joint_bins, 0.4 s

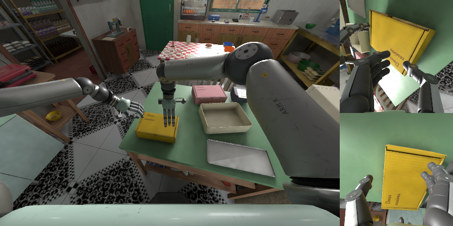R joints 105 -2 -124 69 -63 28 -20, 591 6 117, -3 -1 -100, -100 -5 4, 112, tips 0 -65 146, 23 75 144, 0 65 147, -23 78 143. L joints 97 54 -115 93 -39 32 52, 578 187 135, 5 -66 -75, -4 75 -67, 28, tips 0 24 145, 23 -22 147, 0 -22 146, -23 -22 146. Torso joints 717. Base. Head 0 49. Camera 134 2 661, 66 0 -75, 0 -100 0

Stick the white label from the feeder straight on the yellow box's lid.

128 128 128 128 128 128 128 255 128 125 127 128 138 121 128 130 128 128 135 123 128 128 128 128 128 128 128 57 128 128 128 128 128 128 128 128 128 128 128 128 128 128 128 128 128 128
